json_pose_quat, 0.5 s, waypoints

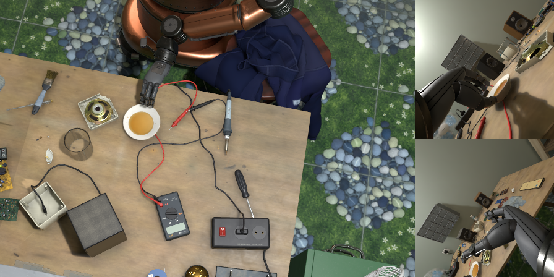R 424 -388 288, 71 69 14, 69 -66 -29, 81, tips 13 -10 103, 18 89 104, 3 90 105, -11 90 102. L 629 -10 52, 66 -5 -75, -73 19 -66, 26, tips 13 -20 104, 18 -58 105, 3 -59 105, -10 -59 102. Camera 1259 172 1775, -30 1 -95, -18 98 6
{"right": {"position": [0.424, -0.388, 0.288], "rotation": [0.386, -0.637, -0.152, -0.650], "gripper": 0.081, "thumb": [0.013, -0.010, 0.103], "index": [0.018, 0.089, 0.104], "middle": [0.003, 0.090, 0.105], "ring": [-0.011, 0.090, 0.102]}, "left": {"position": [0.629, -0.010, 0.052], "rotation": [0.260, -0.589, 0.725, -0.244], "gripper": 0.026, "thumb": [0.013, -0.020, 0.104], "index": [0.018, -0.058, 0.105], "middle": [0.003, -0.059, 0.105], "ring": [-0.010, -0.059, 0.102]}}

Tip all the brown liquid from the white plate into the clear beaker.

{"right": {"position": [0.423, -0.388, 0.287]}, "left": {"position": [0.648, -0.012, 0.025], "rotation": [0.260, -0.589, 0.726, -0.241], "index": [0.018, -0.059, 0.105], "middle": [0.003, -0.058, 0.105]}}
